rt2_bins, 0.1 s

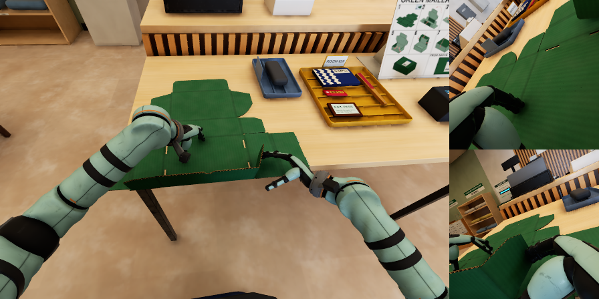R 454 -175 821, 13 93 -34, 99 -14 0, 81, tips 13 -11 103, 18 92 103, 3 90 106. L 570 15 793, 2 -1 -100, -79 61 -2, 81, tips 13 7 103, 18 -88 105, 4 -89 105. Base. Head -8 39. Camera 191 -13 1274, 60 -11 -79, -14 -99 3

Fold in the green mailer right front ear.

0 130 135 127 126 128 131 0 128 128 128 128 128 128 128 128 128 128 128 128 128 128 128 39 129 128 128 128 128 128 128 128 128 128 128 128 128 128
